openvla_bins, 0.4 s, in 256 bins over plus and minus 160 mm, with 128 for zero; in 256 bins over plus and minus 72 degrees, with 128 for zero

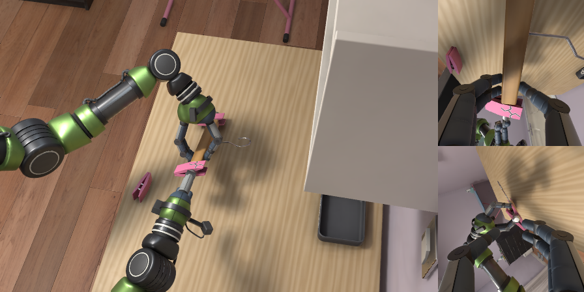R -71 87 1296, 17 -45 88, -33 82 48, 36, tips 0 -27 146, 12 26 147, -12 26 147. L -48 22 1426, 5 92 38, 98 2 -19, 22, tips 0 19 144, 12 -20 146, -12 -20 146. Base. Camera 1308, -1 -57 -82

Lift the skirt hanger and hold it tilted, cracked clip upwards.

128 128 128 128 128 128 73 128 128 128 128 128 128 128 128 128 128 127 126 126 128 127 15 128 128 128 128 128 128 128 128 128 128 128 128
